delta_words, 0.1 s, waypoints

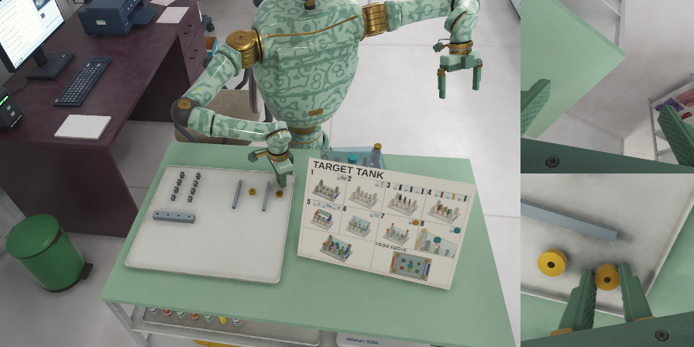R -12 1036 930, 2 100 0, -35 1 94, 24. L 574 824 1088, 10 92 -37, 96 0 28, 110. Base. Camera 1056, -6 73 68, 100 8 0

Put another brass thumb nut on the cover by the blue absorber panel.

R up 30 tipaway 0 close 24 L left 1 tipaway 0 B500500500
